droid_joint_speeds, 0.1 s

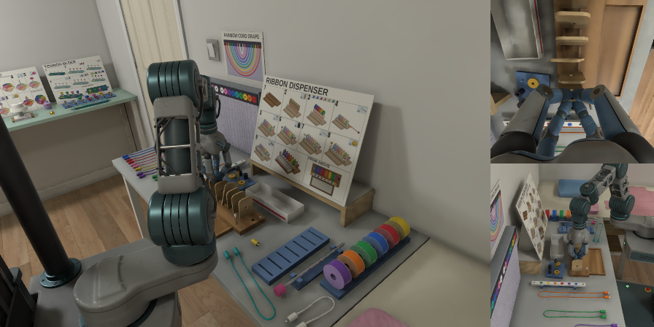R joints 2 -66 22 96 -1 62 -84, 402 352 89, -1 0 -100, -85 53 0, 7, tips 0 -13 157, 13 0 157, 0 12 157, -12 0 157. Torso joints 497. Base. Camera 157 -544 605, 33 82 -46, 91 -41 -9

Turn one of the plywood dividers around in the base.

[-0.01, 0.00, 0.03, 0.00, 0.00, -0.03, 0.01, 1.00, 0.000, 0.000, 0.000, 0.000, 0.000, -0.010, 0.000, 0.000, 0.000, 0.000, 0.000, 0.000, 0.000, 0.000, 0.000, 0.00]
